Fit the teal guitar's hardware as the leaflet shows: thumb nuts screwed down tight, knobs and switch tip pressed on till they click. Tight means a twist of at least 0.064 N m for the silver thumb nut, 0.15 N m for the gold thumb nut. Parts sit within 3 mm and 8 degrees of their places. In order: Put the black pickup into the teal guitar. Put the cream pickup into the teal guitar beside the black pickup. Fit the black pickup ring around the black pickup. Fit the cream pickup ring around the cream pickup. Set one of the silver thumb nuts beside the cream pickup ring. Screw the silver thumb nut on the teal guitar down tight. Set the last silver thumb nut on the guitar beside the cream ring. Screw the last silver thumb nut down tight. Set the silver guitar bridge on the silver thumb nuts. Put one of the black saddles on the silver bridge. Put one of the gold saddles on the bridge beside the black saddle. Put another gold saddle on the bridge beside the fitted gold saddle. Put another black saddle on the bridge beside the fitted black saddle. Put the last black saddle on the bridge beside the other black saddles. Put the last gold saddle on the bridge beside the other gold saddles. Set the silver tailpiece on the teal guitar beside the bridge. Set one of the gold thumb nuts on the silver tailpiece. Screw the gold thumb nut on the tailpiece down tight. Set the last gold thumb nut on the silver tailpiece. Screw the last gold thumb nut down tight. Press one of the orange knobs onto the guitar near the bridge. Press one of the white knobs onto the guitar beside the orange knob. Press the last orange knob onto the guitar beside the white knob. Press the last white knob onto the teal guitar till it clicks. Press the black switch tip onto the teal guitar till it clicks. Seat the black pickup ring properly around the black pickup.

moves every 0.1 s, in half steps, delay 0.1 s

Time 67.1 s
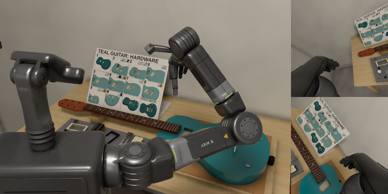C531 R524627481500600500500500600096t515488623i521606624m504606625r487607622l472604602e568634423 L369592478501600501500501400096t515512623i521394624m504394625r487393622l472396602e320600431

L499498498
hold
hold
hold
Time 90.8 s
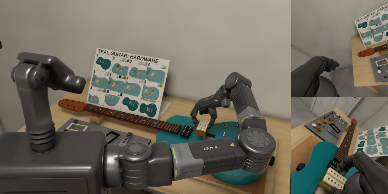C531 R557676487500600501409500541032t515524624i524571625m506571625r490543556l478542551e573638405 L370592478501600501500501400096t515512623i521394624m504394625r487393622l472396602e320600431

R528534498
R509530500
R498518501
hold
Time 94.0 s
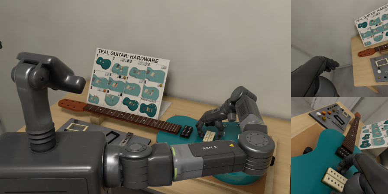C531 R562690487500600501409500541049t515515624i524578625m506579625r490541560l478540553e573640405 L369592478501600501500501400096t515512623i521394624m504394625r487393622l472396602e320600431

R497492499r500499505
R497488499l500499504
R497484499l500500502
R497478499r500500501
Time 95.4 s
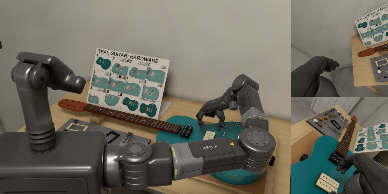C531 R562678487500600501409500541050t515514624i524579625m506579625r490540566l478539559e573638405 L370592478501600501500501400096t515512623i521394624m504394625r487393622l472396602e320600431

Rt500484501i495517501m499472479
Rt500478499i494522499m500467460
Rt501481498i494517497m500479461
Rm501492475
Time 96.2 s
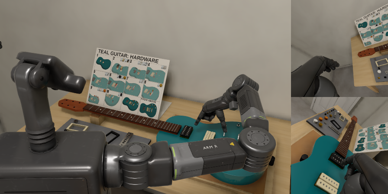C531 R562678487500600501409500541071t515488623i516605624m506544577r490540566l478539559e573638405 L369592478501600501500501400096t515512623i521394624m504394625r487393622l472396602e320600431

R464498504
R444498508502506499500
R429500510500518500500
R425498510500530500500
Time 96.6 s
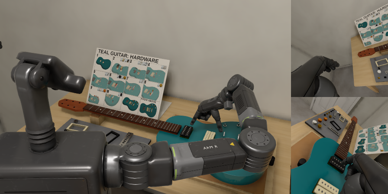C531 R556678488501600501410500543071t515488623i516605624m507544574r490540566l478539559e573638405 L370592478501600501500501400096t515512623i521394624m504394625r487393622l472396602e320600431

R425498510501536502500
R427498511501538502500
R427500511501538502500
R426500512500538500500
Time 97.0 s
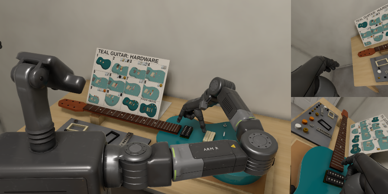C531 R543679490501600501420500560071t515488623i516605624m507544574r490540566l478539559e574638402 L369592478501600501500501400096t515512623i521394624m504394625r487393622l472396602e320600431

R426498512500540500500
R426498512501540502500
R427498511503540501500
R427500509501538502500
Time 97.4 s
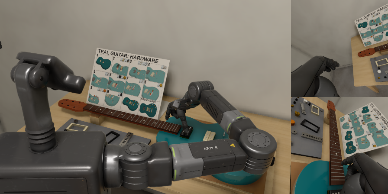C531 R529679493501600500439500579071t515488623i516605624m507544574r490540566l478539559e573638404 L369592478501600501500501400096t515512623i521394624m504394625r487393622l472396602e320600431

R425500510500540500500
R426500512500540500500e486498558
R426498512500540500500
R427498511501540502500
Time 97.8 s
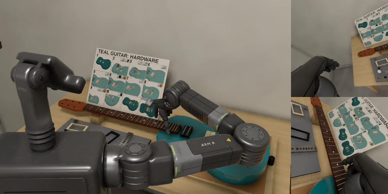C531 R512679495501600500466500594071t515488623i516605624m507544574r490540566l478539559e571639413 L369592478501600501500501400096t515512623i521394624m504394625r487393622l472396602e320600431

R427500511501540502500
R427500511500540500500
R427500509500538500500
R427500511500538500500
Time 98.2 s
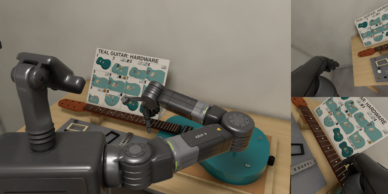C531 R497679498500600501493499600071t515488623i516605624m507544574r490540566l478539559e565639429 L369592478501600501500501400096t515512623i521394624m504394625r487393622l472396602e320600431

R427500511500538500500
R427500511500540500500e423494589
R427500509500540500500e414492584
R428500508500540500500e411494577
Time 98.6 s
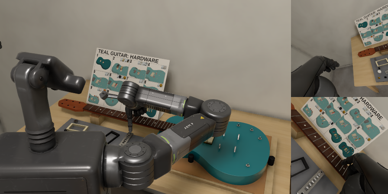C531 R483680500500600500520500598071t515488623i516605624m507544574r490540566l478539559e552639448 L369592478501600501500501400096t515512623i521394624m504394625r487393622l472396602e320600431

R428500508500538500500e407494570
R429502510500538500500e407480561
R429508510500538500500e406466553
R436526507500532500500e413464540
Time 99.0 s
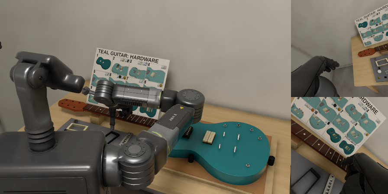C531 R468680503500600500546500589071t515488623i516605624m507544574r490540566l478539559e533637462 L369592478501600501500501400096t515512623i521394624m504394625r487393622l472396602e320600430

R447546506500520500500e429474528
R464562504501510502500e452484517
R484564503501504502500e471500510
R497556499e487514504
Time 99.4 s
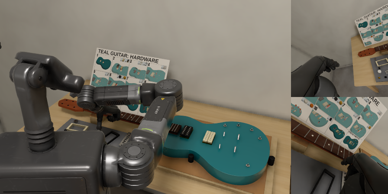C531 R456689504501600500560500580071t515488623i516605624m507544574r490540566l478539559e518631469 L369592478501600501500501400096t515512623i521394624m504394625r487393622l472396602e320600431

R501544497
R502528499
R502512499
hold
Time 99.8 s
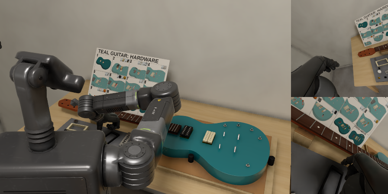C531 R456699505500600500560500580071t515488623i516605624m507544574r490540566l478539559e517634469 L369592478501600501500501400096t515512623i521394624m504394625r487393622l472396602e320600430

hold
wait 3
R505498497
hold
hold
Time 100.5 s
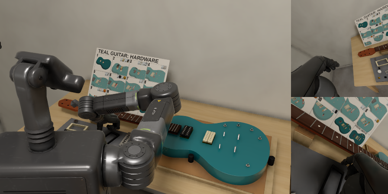C531 R456699505500600500560500580071t515488623i516605624m507544574r490540566l478539559e517635469 L369592478501600501500501400096t515512623i521394624m504394625r487393622l472396602e320600430

hold
R501500497
R501504497
R502512499
R502518499
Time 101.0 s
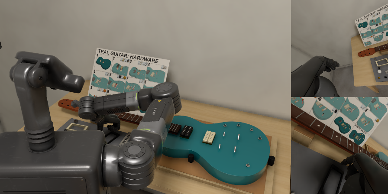C531 R456700504500600500560500580071t515488623i516605624m507544574r490540566l478539559e517635469 L369592478501600501500501400096t515512623i521394624m504394625r487393622l472396602e320600430

R501518497
R501514497
R502508499
hold
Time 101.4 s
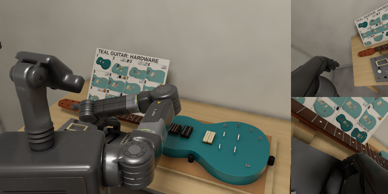C531 R456703504500600500560500580071t515488623i516605624m507544574r490540566l478539559e517637469 L369592478501600501500501400096t515512623i521394624m504394625r487393622l472396602e320600430

hold
Rt500502501i500498501
Rt499507501i499492501
hold
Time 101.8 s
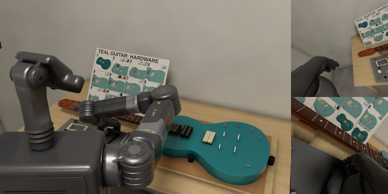C531 R456704504500600500560500580070t515489623i516604624m507544574r490540566l478539559e517637469 L369592478501600501500501400096t515512623i521394624m504394625r487393622l472396602e320600430

Rt500509502i500492502m500500499r500500499
Rt500514503i500488503m500500497r500500497l501500497
Rt501516503i501485503
Rt500515502m500500497r500500497
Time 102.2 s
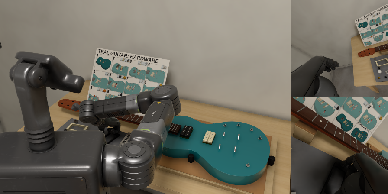C531 R456704505500600500560500580060t515496624i515597626m507544572r490540564l479539558e517637469 L369592478501600501500501400096t515512623i521394624m504394625r487393622l472396602e320600430

Rm500500497r500500497l501500498
Ri500486502m500500497l500500498
R501494497m500500497r500500497l500500498
R501490497m500500497r500500497l500500498
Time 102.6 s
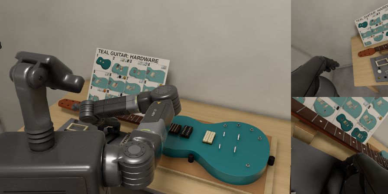C531 R456704505500600500560500580059t515496625i515597626m507544569r490540561l479539555e517637469 L369592478501600501500501400096t515512623i521394624m504394625r487393622l472396602e320600430

R502484499
R504480498m500500497r500501497l500501498
R504474498
R501474497
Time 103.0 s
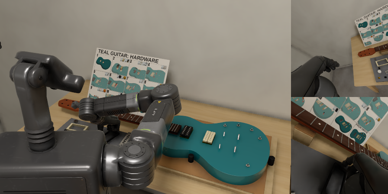C531 R456701504500600500560500580059t515497625i515597626m507544565r490541558l479540553e517636469 L369592478501600501500501400096t515512623i521394624m504394625r487393622l472396602e320600430

R501482497m500501498r499501499l500501499
R501492497
hold
Rr500502499l500501499
hold
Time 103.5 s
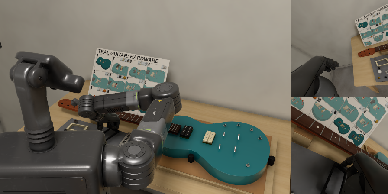C531 R456698504500600500560500580059t515497625i515597626m507545563r490542557l478541552e517635469 L369592478501600501500501400096t515512623i521394624m504394625r487393622l472396602e320600430

R502486499e500486500
R502466499
R508440498
R518422496500496500500
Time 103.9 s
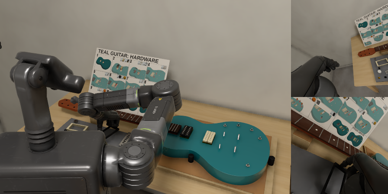C531 R456694505500600500560500580059t515497625i515597626m507545563r490543556l478542551e517632469 L369592478501600501500501400096t515512623i521394624m504394625r487393622l472396602e320600430

R544424494500494500500
R574442493500492500500e575468463
R598466490500492500500e598480450
R607486487500490500500e600492440
